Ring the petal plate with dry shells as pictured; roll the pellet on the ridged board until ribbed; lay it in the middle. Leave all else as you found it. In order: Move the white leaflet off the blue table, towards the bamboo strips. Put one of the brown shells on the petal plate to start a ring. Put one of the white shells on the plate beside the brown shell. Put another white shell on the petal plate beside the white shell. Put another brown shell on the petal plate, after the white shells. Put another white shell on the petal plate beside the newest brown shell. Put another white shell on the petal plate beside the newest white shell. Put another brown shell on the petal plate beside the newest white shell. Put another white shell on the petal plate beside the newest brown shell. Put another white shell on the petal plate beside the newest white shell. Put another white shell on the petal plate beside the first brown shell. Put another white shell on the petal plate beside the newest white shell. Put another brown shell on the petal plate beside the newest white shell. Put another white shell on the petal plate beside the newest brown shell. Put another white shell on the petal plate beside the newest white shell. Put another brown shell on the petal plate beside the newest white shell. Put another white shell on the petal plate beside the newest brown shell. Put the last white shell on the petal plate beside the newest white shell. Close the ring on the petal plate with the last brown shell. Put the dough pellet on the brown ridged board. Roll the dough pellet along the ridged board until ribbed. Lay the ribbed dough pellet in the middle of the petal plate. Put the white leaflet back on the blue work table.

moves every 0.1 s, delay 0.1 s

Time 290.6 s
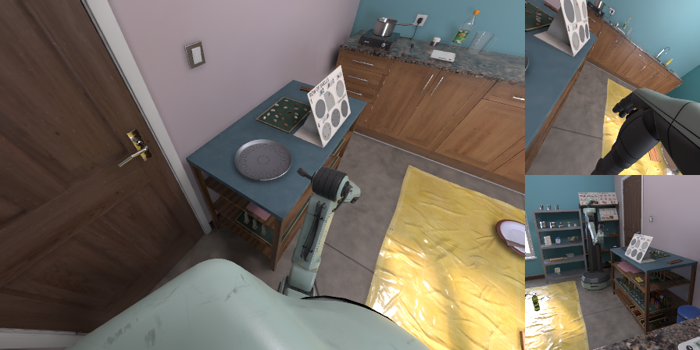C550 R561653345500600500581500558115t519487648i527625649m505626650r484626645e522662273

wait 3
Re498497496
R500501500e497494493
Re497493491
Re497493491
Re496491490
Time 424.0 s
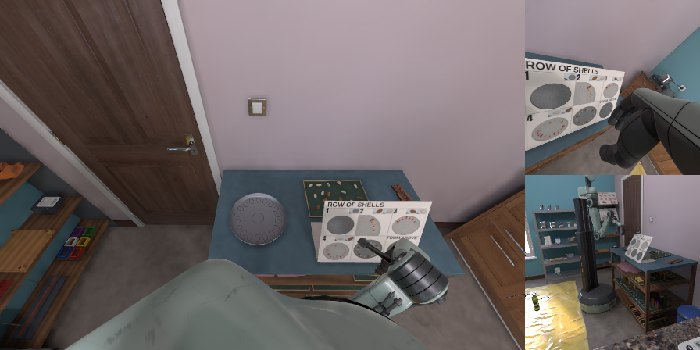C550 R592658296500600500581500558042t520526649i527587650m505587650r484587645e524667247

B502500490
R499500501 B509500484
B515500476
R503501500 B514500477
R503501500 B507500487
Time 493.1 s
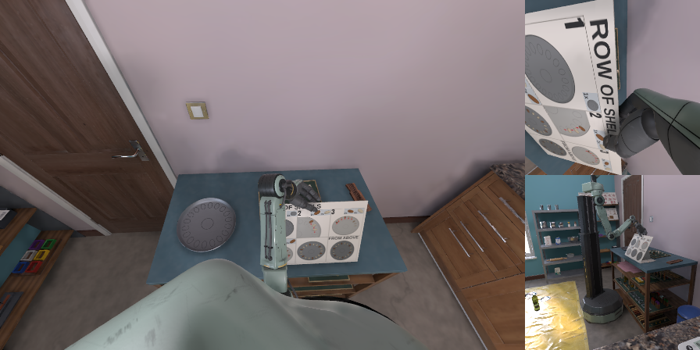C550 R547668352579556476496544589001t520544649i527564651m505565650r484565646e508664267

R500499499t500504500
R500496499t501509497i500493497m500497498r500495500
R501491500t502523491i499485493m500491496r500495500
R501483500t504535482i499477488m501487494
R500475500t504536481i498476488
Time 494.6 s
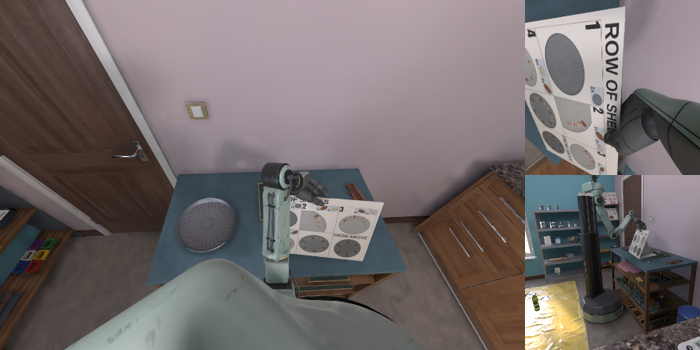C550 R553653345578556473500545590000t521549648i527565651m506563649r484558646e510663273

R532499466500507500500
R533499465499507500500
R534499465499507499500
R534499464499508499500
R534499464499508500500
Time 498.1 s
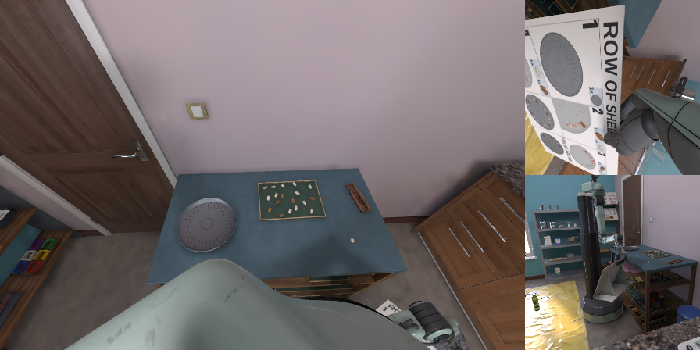C550 R645713242544555429556545570000t521548648i528564651m505563649r484558646e523668242

R499549501
R499547502
R499542502
R500531502
R500520502
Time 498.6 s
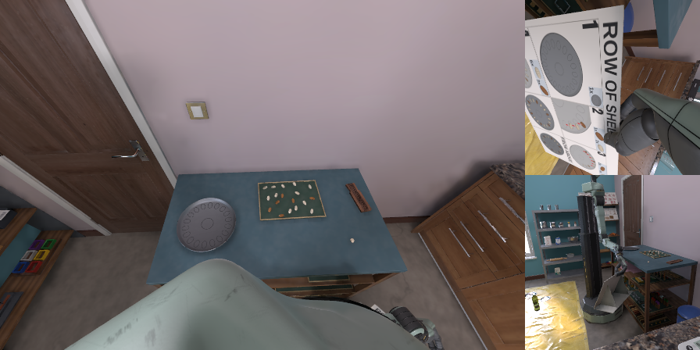C550 R644738242544555429556545570000t521548648i528564651m505563649r484558646e524667242

R500510502
Rt499533484i497471486
hold
hold
hold
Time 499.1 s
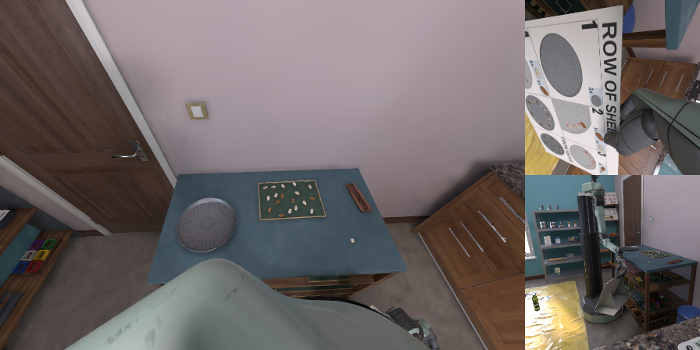C550 R645740243545556430556544570000t521548648i528564651m505563649r484558646e525667242

R499502500
R499506500e499507500
R500511500e499514500
R500515500e499518500
R500519500e500519500
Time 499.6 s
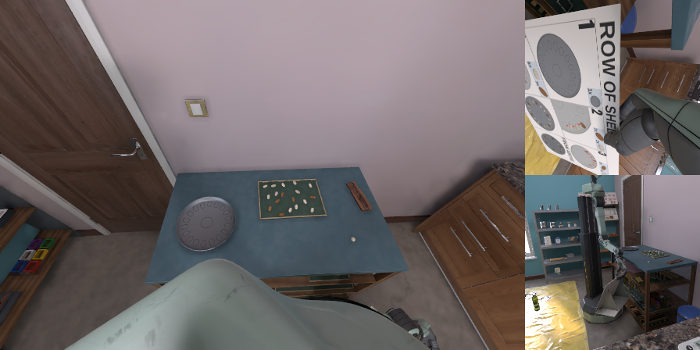C550 R644740243545556430555544570000t521548648i528564651m505563649r484558646e525667242

R500524500e501520500
R500524501e501520500
R500522501e500520500
R500520500e500520500
R500519500e499520500
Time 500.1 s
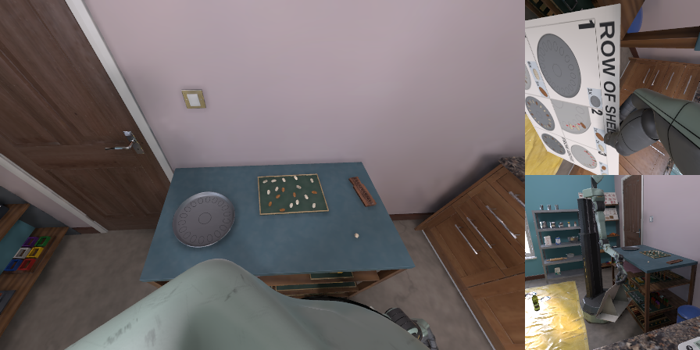C550 R644741243545555430555544570000t521548648i528564651m505563649r484558646e526667242

R500519500e499520500
R499519500e499520500
R499519500e499520500
R500519501e499520500
R500519501e500521500
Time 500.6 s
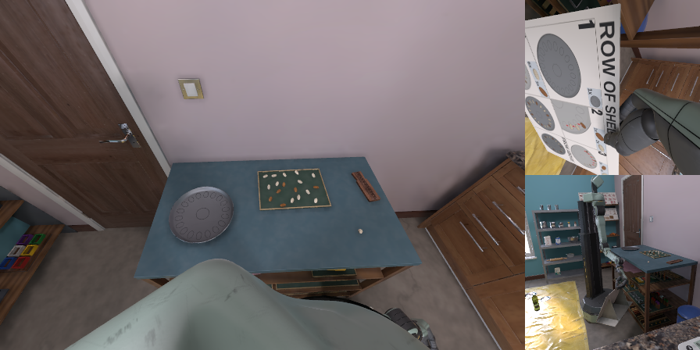C550 R644741243545556430555544570000t521548648i528564651m505563649r484558646e526667242

R500520500e500521500
R500521500e500521500
R500520500i498471485m501492496e500521500
R500519500e499521500
R499520500e499521500
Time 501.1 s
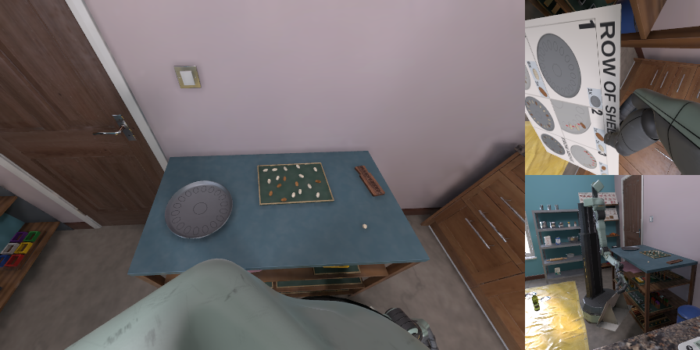C550 R644741243545556430555544570000t520548648i527563651m506563649r484558646e526666242

R499521500e500521500
R500520500e500520500
R500518500e500520500
R500518500e500520500
R500519500e500520500
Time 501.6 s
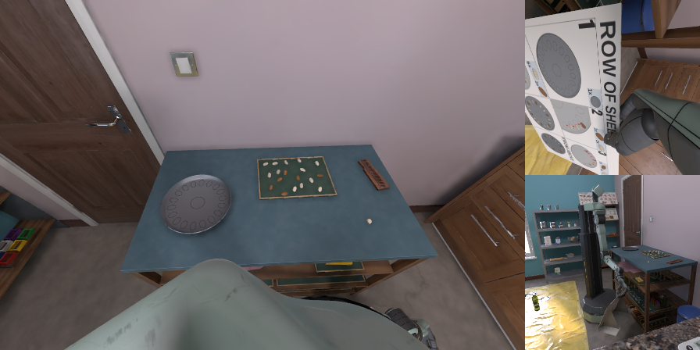C550 R644741243545556430555544570000t520548648i527563651m506563649r484558646e525667242

R500516500e499520500
R500511501e498519500
R500507501e499512500
hold
hold
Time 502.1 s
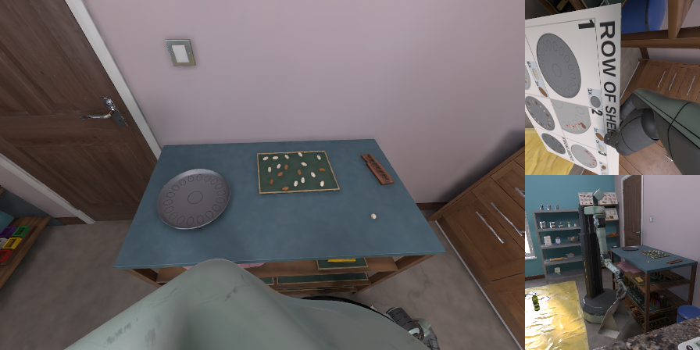C550 R644739243545556430555544570000t520548648i527563651m506563649r484558646e525667242

hold
hold
hold
R499501500
R499505500e499505500
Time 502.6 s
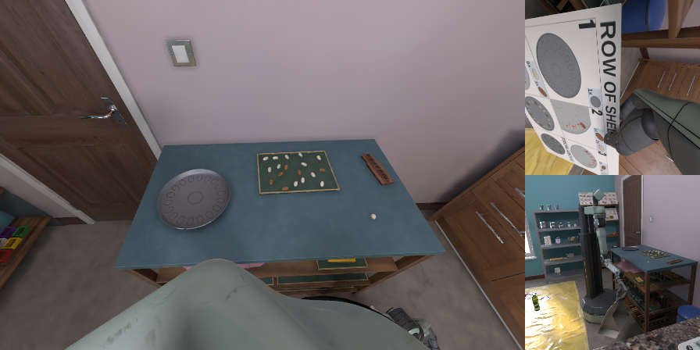C550 R644740243545556430555544570000t520548648i527563651m506563649r484558646e525667242

R500510500e499511500
R500514500e500516500
R500517500e500519500
R500522500e500520500
R500526500e501520500
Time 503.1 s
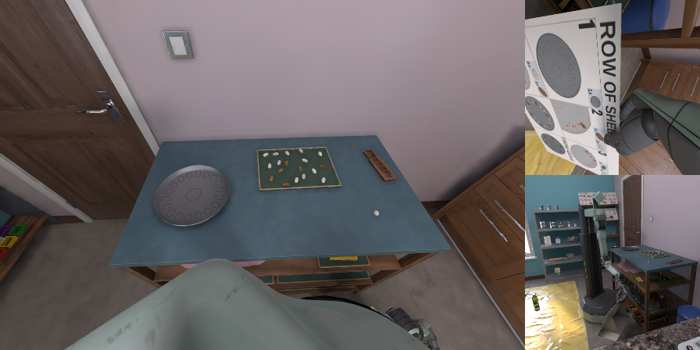C550 R644740243545556430555544570000t520548648i527563651m506563649r484558646e525667242

R500524500e501520500
R500521500e500520500
R500519500e500520500
R500519500e500520500
R500518501e499520500
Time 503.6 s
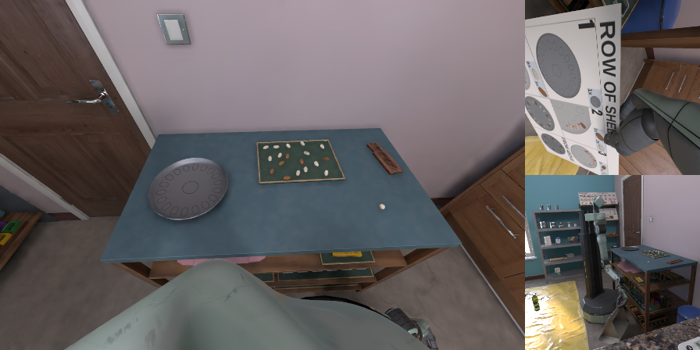C550 R644741243545556430555544570000t520548648i527563651m506563649r484558646e526667242

R500519501e499520500
R499521500e500520500
R500520500e499520500
R500519500e499521500
R500520500e499521500
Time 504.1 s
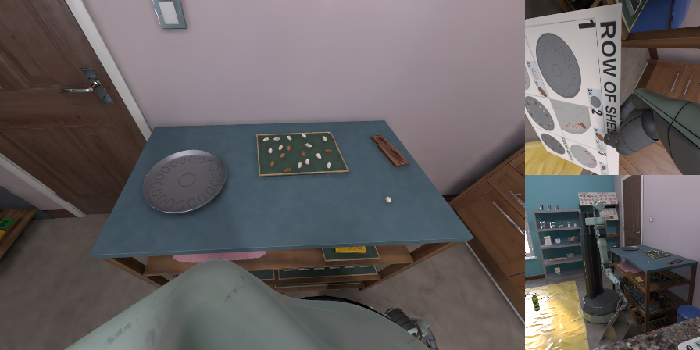C550 R644741243545556430555544570000t520548648i527563651m506563649r484558646e526667242

R500520500t499533484i498470484m500492497e500521500
R500520500e500521500
R500519500e499521500
R499520500e499521500
R500520500e500521500
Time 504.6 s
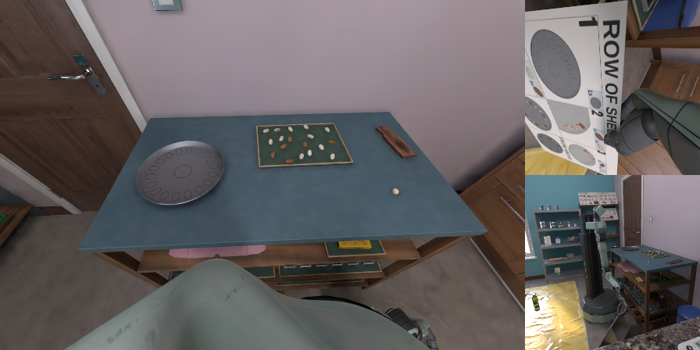C550 R644741243545556430556544570000t520547648i528562650m506563650r484558646e526667242

R500520500e500521500
R500520501e500521500
R500520501e499521500
R500517500e499521500
R500513500e498519499
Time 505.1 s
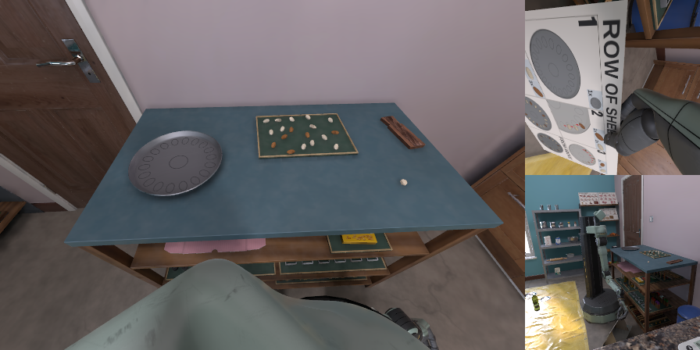C550 R644740243545556430556544570000t520547648i528563650m506563650r484558646e525667242

R500508500e499512500
hold
hold
R499510500
R499519501
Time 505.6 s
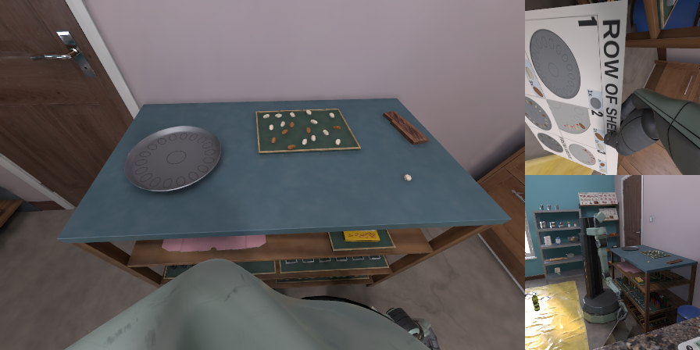C550 R645741243545556430556544570000t520547648i528563650m506563650r484558646e526667242

R499521501
R500516501
R499510501
R499503500500499501500
hold
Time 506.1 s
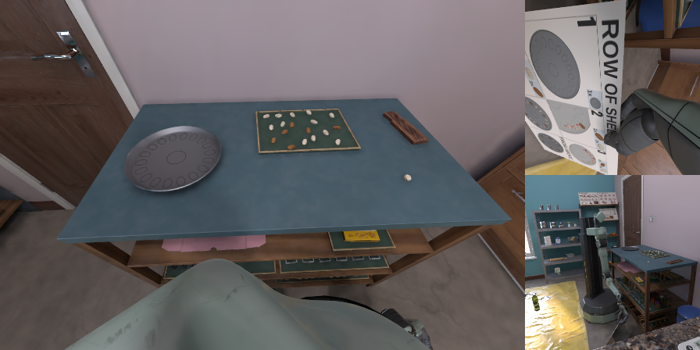C550 R644749243545556430555545571000t520547648i528563650m506563650r484558646e528667243

R500499500
R500500500500500500500
R500502500
R500504500
R500505500
